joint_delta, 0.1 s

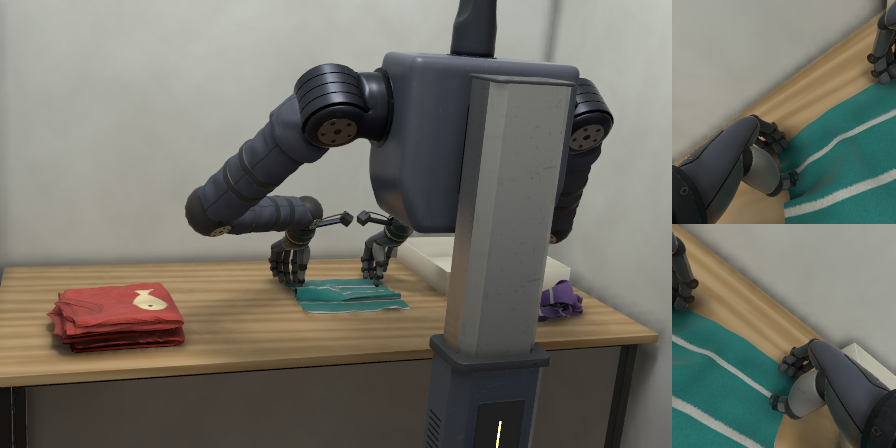R joints 37 23 -60 84 14 -61 57, 584 -84 17, 2 6 -100, 100 4 2, 36, tips 15 21 124, 21 72 126, 4 72 125, -12 73 122, -28 75 109. L joints 42 29 -70 88 15 -61 68, 574 111 17, 3 -5 -100, -100 -4 -2, 36, tips 14 -21 124, 21 -72 125, 4 -72 125, -13 -72 121, -28 -75 109. Torso joints 760. Base. Camera -1134 630 610, 91 -32 -24, -32 -95 7

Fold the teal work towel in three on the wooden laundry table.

R499498500495498504500499t500501500m500500500r500500500l500500500 L499499500495499504500499t500500500i500500500m500500500r500500500l500500500 B500500500
